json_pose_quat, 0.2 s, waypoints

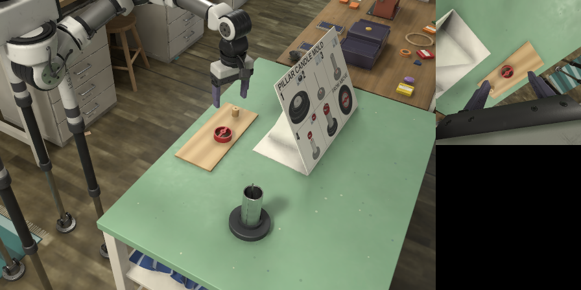R 662 281 203, 0 0 -100, -43 -90 0, 80. Camera 1141 -587 935, -37 63 -68, 84 53 3
{"arm": {"position": [0.662, 0.281, 0.203], "rotation": [0.001, -0.976, 0.220, 0.000], "gripper": 0.080}}

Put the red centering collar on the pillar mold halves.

{"arm": {"position": [0.643, 0.300, 0.180], "rotation": [-0.002, -0.986, 0.166, 0.004]}}
